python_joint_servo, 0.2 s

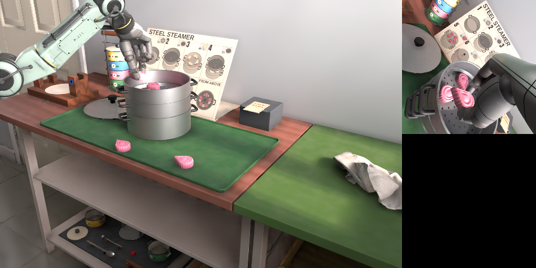R joints 49 21 108 27 -98 -53, 514 -358 213, 4 -19 -98, 98 19 0, 19, tips 19 29 148, 20 81 149, 8 54 76, -14 52 68. Torso joints 763. Camera -498 -1016 558, 83 36 -43, 40 -92 1
arm.servo_j([0.856, 0.362, 1.878, 0.463, -1.715, -0.919])
arm.gripper.move(0.019)
arm.move_thumb(0.019, 0.029, 0.148)
arm.move_index(0.020, 0.081, 0.149)
arm.move_middle(0.008, 0.054, 0.076)
arm.move_ring(-0.014, 0.052, 0.068)
torso.move(0.763)

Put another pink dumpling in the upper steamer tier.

arm.servo_j([0.873, 0.417, 1.726, 0.423, -1.595, -0.918])
arm.gripper.move(0.004)
arm.move_thumb(0.020, 0.036, 0.147)
arm.move_index(0.021, 0.075, 0.148)
arm.move_middle(0.008, 0.053, 0.077)
arm.move_ring(-0.014, 0.051, 0.068)
